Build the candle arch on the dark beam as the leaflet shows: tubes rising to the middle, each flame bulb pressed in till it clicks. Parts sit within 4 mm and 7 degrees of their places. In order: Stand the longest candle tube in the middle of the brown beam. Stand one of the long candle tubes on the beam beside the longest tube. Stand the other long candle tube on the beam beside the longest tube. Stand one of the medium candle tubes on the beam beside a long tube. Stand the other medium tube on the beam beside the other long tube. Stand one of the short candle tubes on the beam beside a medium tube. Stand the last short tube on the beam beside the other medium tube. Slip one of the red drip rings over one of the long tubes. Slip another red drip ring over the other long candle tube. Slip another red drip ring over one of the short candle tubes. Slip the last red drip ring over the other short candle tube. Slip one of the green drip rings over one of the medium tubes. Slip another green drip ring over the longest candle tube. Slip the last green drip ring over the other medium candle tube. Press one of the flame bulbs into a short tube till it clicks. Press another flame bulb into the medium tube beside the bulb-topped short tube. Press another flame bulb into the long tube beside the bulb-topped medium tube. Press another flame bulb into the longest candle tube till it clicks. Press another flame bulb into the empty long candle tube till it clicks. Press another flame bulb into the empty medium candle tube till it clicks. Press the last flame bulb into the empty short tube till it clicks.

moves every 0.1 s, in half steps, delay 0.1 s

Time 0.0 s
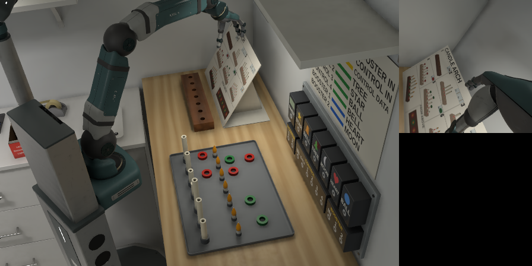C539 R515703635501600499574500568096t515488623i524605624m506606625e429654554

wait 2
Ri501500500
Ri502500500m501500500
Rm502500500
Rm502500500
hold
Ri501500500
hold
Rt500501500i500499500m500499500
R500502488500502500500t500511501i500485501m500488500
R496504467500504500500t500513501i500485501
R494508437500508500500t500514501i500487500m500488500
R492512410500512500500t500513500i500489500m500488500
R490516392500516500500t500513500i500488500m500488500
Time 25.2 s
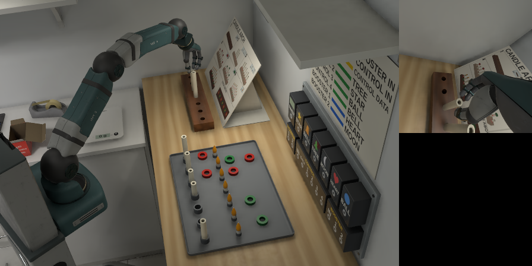C539 R475740651493599489557513581027t515526624i524568625m506569625e413677558

R493464408502508498500
R493476396502510498500
R493486392502512498500
R493492390502512498500
R494496388502512498500
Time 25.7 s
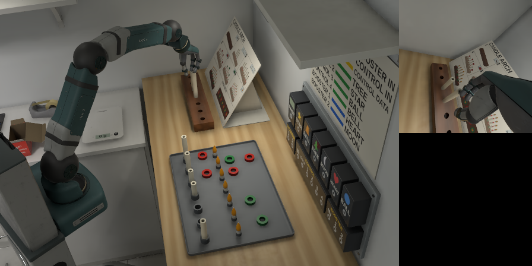C539 R473733623494600493566509575027t515526624i524568625m506569625e404658538

R494498388502512498500
R496500389502514498500
R495504391502514498500
R496506389502516498500
R496508387500516496500
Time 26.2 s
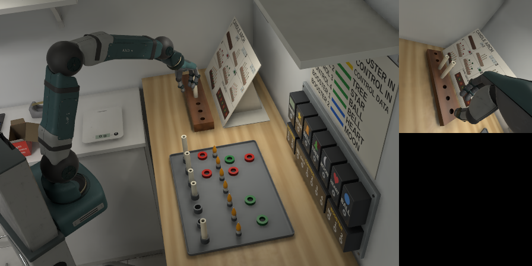C539 R471733595496600497575505566027t515526624i524568625m506569625e392648520

R496510387500516496500
R496512389500518498500
R498514389502520498500
R498518389500522496500
R497524393500522498500
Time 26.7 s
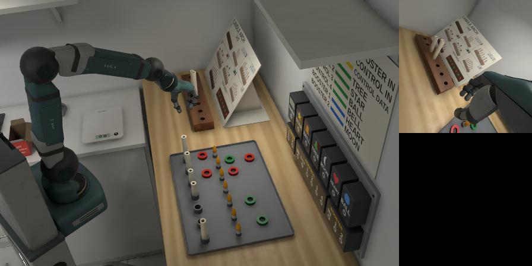C539 R469736570498600500584501554027t515526624i524568625m506569625e379645507

R498528401500520498500
R501530428500516498500
R502528454
R503518476498504500500
hold
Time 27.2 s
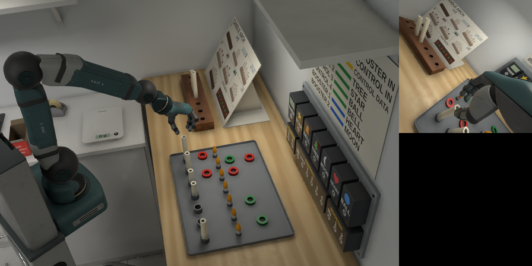C539 R468744551500600500591500542027t515526624i524568625m506569625e375645504

hold
hold
hold
hold
R502522502
R501546504t501502500i499499500
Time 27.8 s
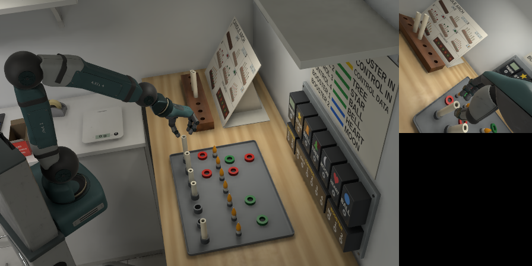C539 R468745551500600500591500541027t515526624i524568625m506569625e376645505

R502570502t501501500i500498500m500498500
R500582500t500506500i500494500m500494500
R500576500t500505500i500489500m500489500
R500558500t500505500i500495500m500495500
R500532500t500505500i500494500m500495500
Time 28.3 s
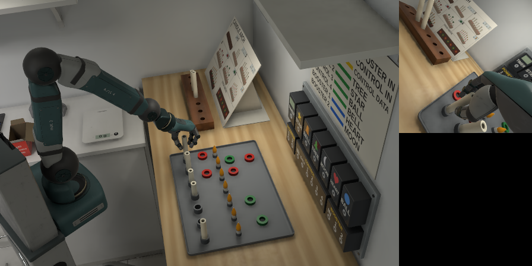C539 R469763551500600500591500541014t515531625i524560626m506560625e389647511

Rt500501500i500498500m500499500
hold
Rt500501499i499499499
R500498500
R500484500
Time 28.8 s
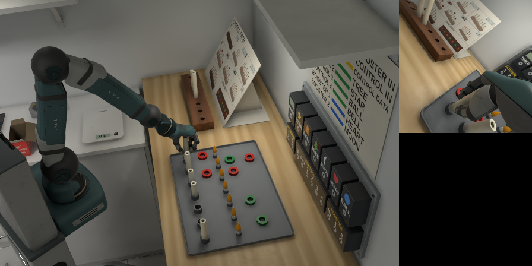C539 R469765551500600500591500541013t515531625i524559626m506559626e390647511

R500466502
R501458508500498500500
R506456519500496500500
R512460546500490500500
R517462571500486500500
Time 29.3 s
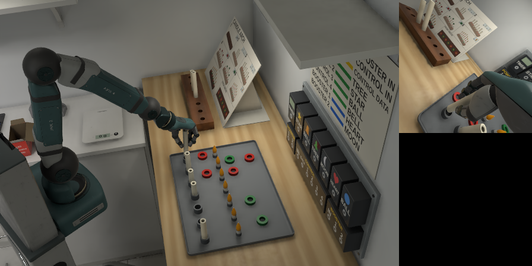C539 R469756554500600500590500543013t515531624i524559625m506559626e385646509

R521468591500482502500
R522474599500482500500
R519480603500482500500
R515482607502482500500
R513486606502484500500
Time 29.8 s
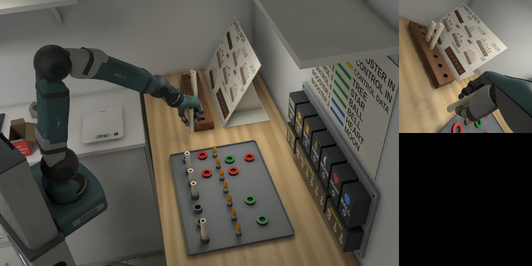C539 R475748578500600499582501557013t515531624i524559625m506559626e393648517

R513488608502484500500
R511492608502484500500
R511494608502486498500
R509498608502486498500
R505502605502486500500
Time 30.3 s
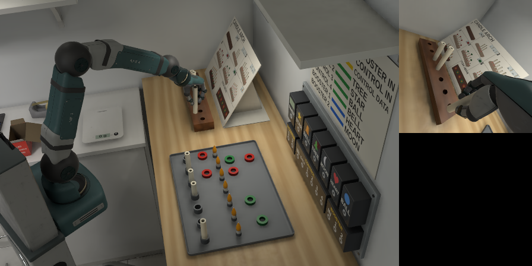C539 R479746605500600499573501568013t515531624i524559625m506559626e403655531

R504510601502488500500
R503516591502490500500
R500522564502492498500
R500524536
R498516514
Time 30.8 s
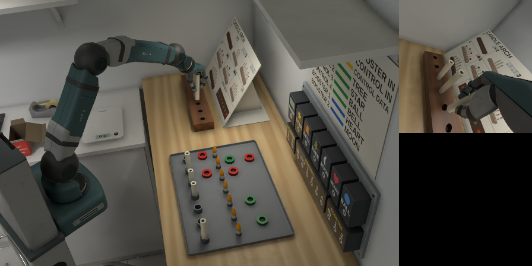C539 R480750627500600499567501575013t515531624i524559625m506559626e409663543

hold
R498502500500500500500
R500500500
hold
R500502500
R500510498
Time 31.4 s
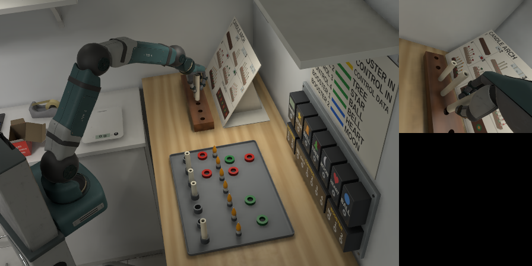C539 R480751628500600500567500575013t515531624i524559625m506559626e410663543

R502520498
R502524498
R502524498
R500522500
R500520500
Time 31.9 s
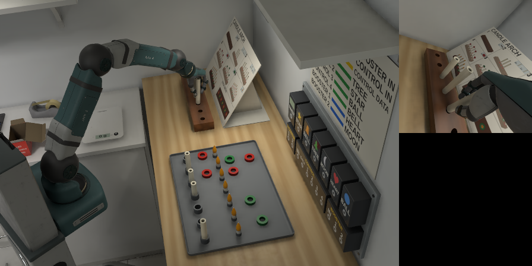C539 R480756627500600500567500575013t515531624i524559625m506559626e411665545

R500512500
hold
hold
R500512500
R500522500t500501500
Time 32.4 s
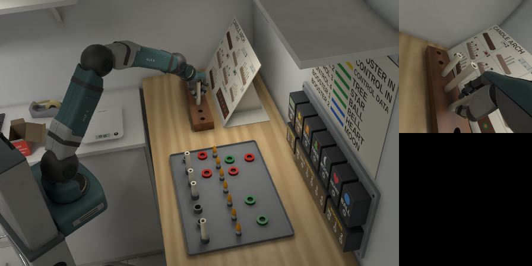C539 R480759628500600500567500575013t515531624i524559625m506559626e412666545

R500518500i500499500
Rt500499500i500501500m500501500
Rt500497500i500504500m500504500
Rt500496500i500504500
Rt500498500i500504500m500505500
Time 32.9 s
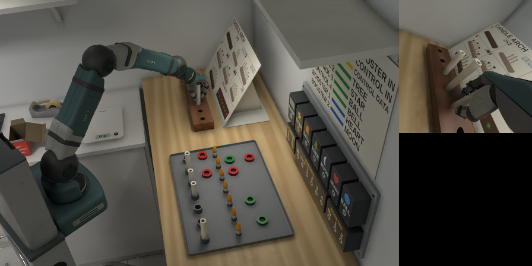C539 R480762628500600500567500575019t515528625i524562625m506562625e412666546

Rt501500500m500503500
Rt500501500
R500498500t500498500i500504500m500504500
R500482500t500497500i500504500
R500458500
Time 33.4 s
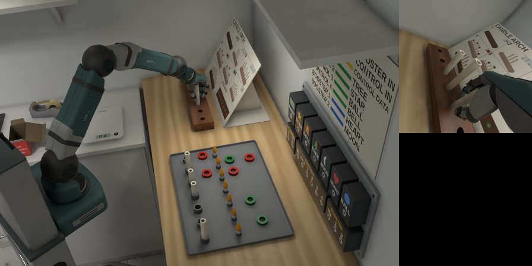C539 R480761628500600500567500575024t515527625i524566625m506567625e412666546

R500430500
R500414500
R500424496
R499444488500502500500
R497462461500504500500
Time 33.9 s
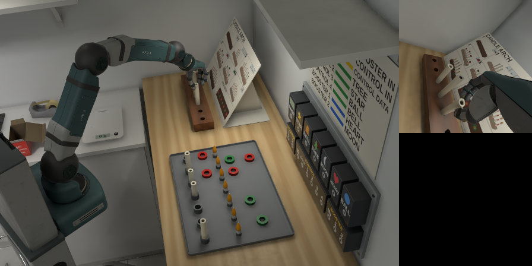C539 R480744627500600500567500574028t515525625i524568625m506569626e408661541

R492472433500508500500
R491480408500510500500
R491488396500512502500
R491496390498514502500
R490498388498516502500
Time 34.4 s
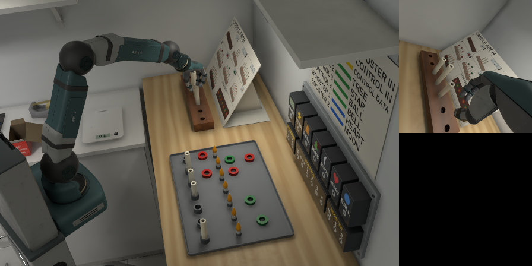C539 R478738604500600500574500567028t515525625i524568625m506569626e399652526

R492502388500516500500
R492506388498516500500
R492508386498518502500
R492508386498520502500
R494512386498520500500
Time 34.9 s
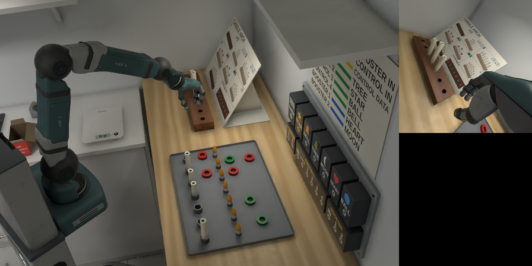C539 R474739575500600501584500555028t515525625i524568625m506569626e387646512

R494514386498522500500
R494516386498522500500
R492520386498524500500
R493524390498524500500
R494530399498524502500
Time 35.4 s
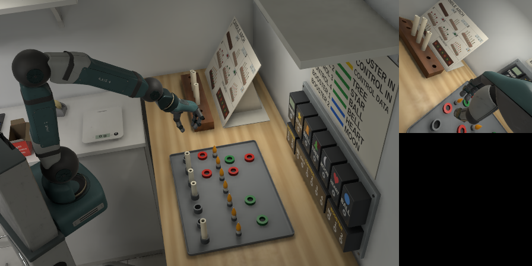C539 R472744547501600501593499537028t515525625i524568625m506569626e376645505

R497532425498518502500
R500530452498510500500
R501518474
hold
R502500496
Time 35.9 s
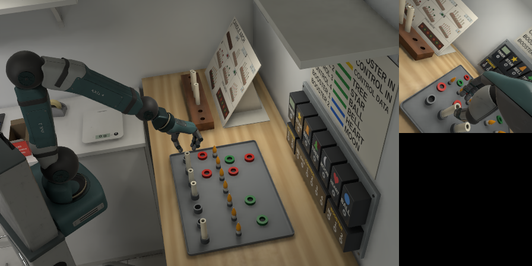C539 R471750537500600500596500529028t515525625i524568625m506569626e376645504

hold
R502504498
R500516498500502500500
R500532498t500502500m500499500
R502552498i500498500m500498500
